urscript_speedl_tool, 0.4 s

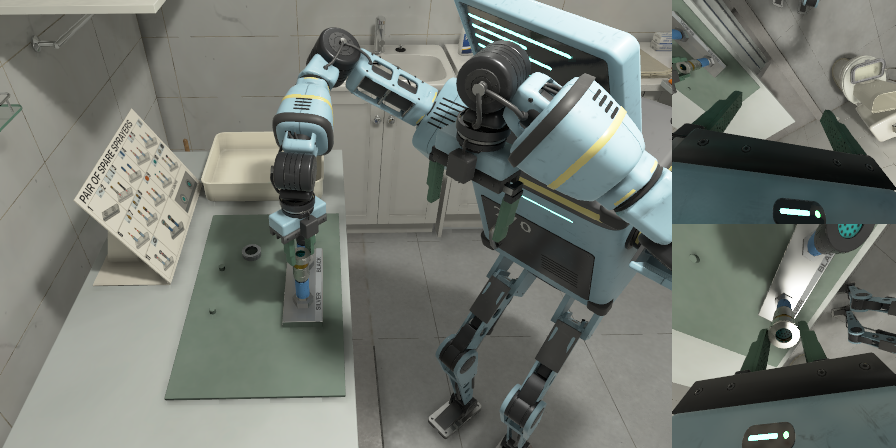R -77 733 779, 0 100 0, 74 1 67, 40. L 189 462 580, 0 100 0, 66 0 -75, 110. Base. Camera 912, 0 64 77, 100 0 0

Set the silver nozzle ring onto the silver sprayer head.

speedl(in_tool([0.003, -0.004, 0.003, 0.00, 0.00, 0.00]), a=5) # right
rq_move(174) # right
speedl(in_tool([0.000, 0.000, 0.000, 0.00, 0.00, 0.00]), a=5) # left
rq_move(0) # left
set_base([0.000, 0.000, 0.000])
